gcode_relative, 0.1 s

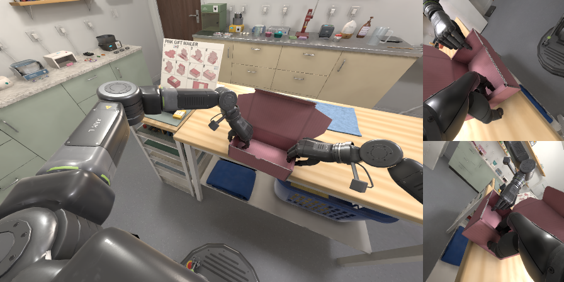R 497 -101 897, 18 24 -95, 11 96 26, 1, tips 15 36 123, 17 54 124, 6 49 65, -10 43 56, -22 42 51. L 525 114 874, 17 17 -97, 9 98 19, 29, tips 15 -16 124, 15 -77 126, 6 -44 75, -10 -40 66, -22 -39 60. Base. Head 24 44. Camera 94 33 1355, 61 29 -73, 41 -91 -3

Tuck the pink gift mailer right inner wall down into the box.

T1 G91 G1 X1.1 Y0.3 Z3.5 A-4.2 B0.6 C0.0 S0.0
T2 G91 G1 X0.4 Y0.9 Z19.4 A0.0 B0.0 C0.0 S23.8
T2 M100 (thumb) 0.0 -3.0 0.0
T2 M100 (index) -1.0 3.0 -0.1
T2 M100 (middle) 0.0 0.1 -1.0
T2 M100 (little) 0.8 0.0 -1.1
